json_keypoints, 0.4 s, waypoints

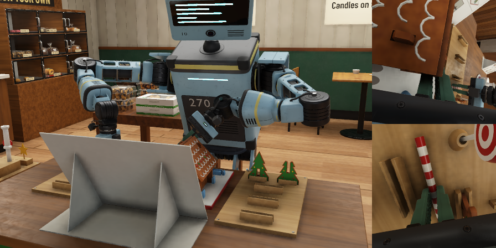R 425 -313 13, 0 0 -100, -100 -4 0, 11. L 447 1 119, 59 -56 -58, 2 -71 71, 6. Base. Camera 1628 480 515, -90 -35 -24, -36 93 -1
{"right": {"points": [425.7, -313.1, 133.1, 440.9, -312.7, 13.0, 410.1, -314.1, 13.1]}, "left": {"points": [375.9, 68.4, 188.4, 447.0, -8.5, 128.4, 446.6, 9.9, 110.0]}, "base": [0.0, 0.0, 0.000]}

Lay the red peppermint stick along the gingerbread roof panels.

{"right": {"points": [425.1, -313.9, 139.7, 435.5, -313.1, 19.7, 415.5, -314.3, 19.7]}, "left": {"points": [376.3, 68.4, 188.0, 446.8, -7.0, 126.0, 446.4, 7.0, 111.8]}, "base": [-0.1, 0.1, 0.000]}
